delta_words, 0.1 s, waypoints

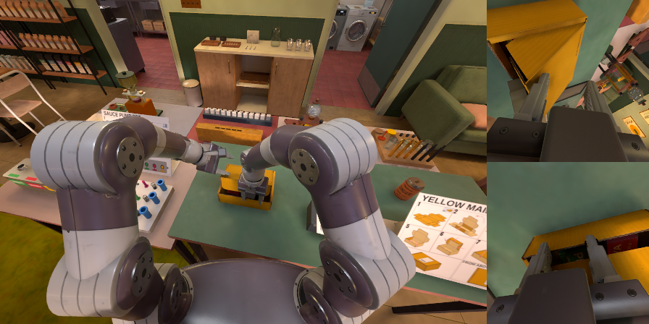R 35 601 347, 2 100 2, -96 2 28, 52. L -59 516 440, 56 75 34, 23 -54 81, 52. Base. Head 0 49. Camera 683, 0 75 66, 100 0 0

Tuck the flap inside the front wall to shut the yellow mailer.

R down 3 near 1 cw 1 tipleft 1 open 1 L left 1 down 21 near 3 tipnear 5 tipleft 1 open 1 B500499500 E498500
